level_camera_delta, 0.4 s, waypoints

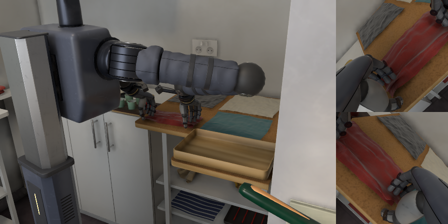R 61 532 1202, 1 100 3, 26 -3 97, 37, tips 15 21 125, 21 73 126, 4 73 125, -13 73 121, -28 75 109. L -107 532 1288, 2 100 2, -65 3 -76, 37, tips 15 -21 124, 21 -73 125, 4 -72 125, -13 -73 122, -27 -75 109. Base. Camera 1421, -1 37 93, 100 3 0

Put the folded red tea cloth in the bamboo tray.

R500517501500501500500t500500499i500500500r500500500l500500500 L500513500500500500501t500499500i500500500m500499501r500500500l500500500 B500500500
